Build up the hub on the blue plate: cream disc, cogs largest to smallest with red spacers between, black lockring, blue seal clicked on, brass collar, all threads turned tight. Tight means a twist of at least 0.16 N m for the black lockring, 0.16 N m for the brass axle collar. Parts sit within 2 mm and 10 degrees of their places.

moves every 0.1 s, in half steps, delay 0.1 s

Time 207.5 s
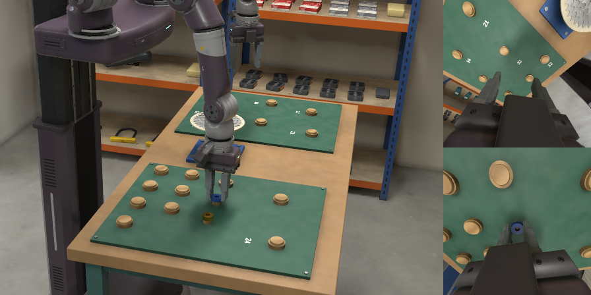C525 R506693596500600500595500469027e485569610 L525650723500600500403500474067e502527729

R496450542
R498450567
R499448584
R499448592
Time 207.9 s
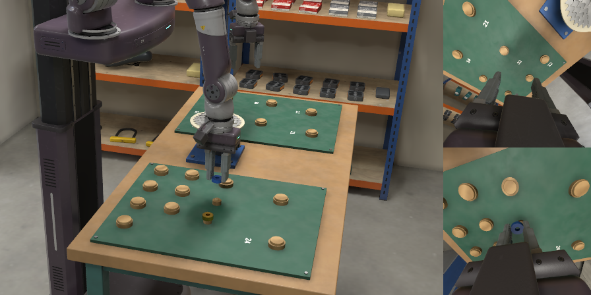C525 R506682604500600499595499469027e485558616 L525650723500600500403500474067e502527729

R498448595
R497448596
R498446595
R498448595
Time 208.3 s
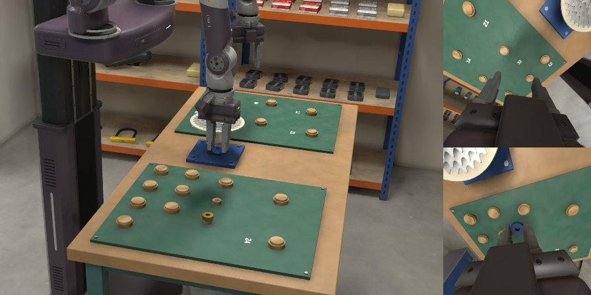C525 R506671623500600499595499469027e485546630 L525650723500600500403500474067e502527729

R498448595
R497448596
R497448596
R497450593
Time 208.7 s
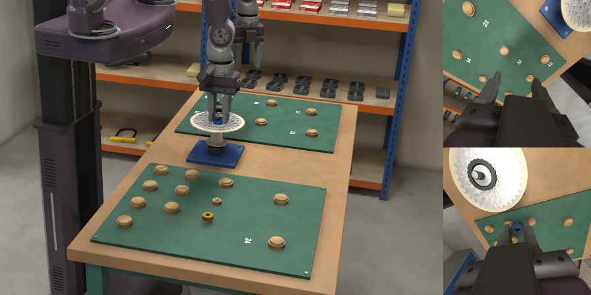C525 R505659646500600499595499469027e480534649 L525650723500600500403500474067e502527729

R497456591
R500472581
R499490568
R500506544
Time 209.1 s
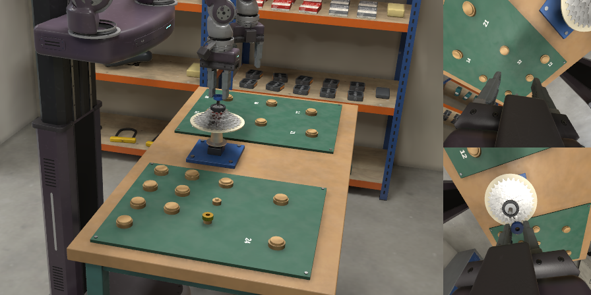C525 R505651662500600499595499469027e477529658 L525650723500600500403500474067e502527729

R499516521
R498512507
hold
hold
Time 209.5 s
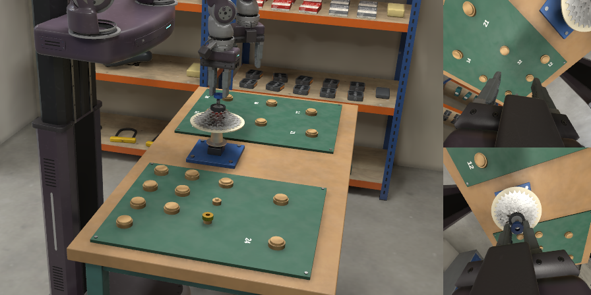C525 R505654668500600499595500469027e478531662 L525650723500600500403500474067e502527729

hold
hold
hold
R499500498
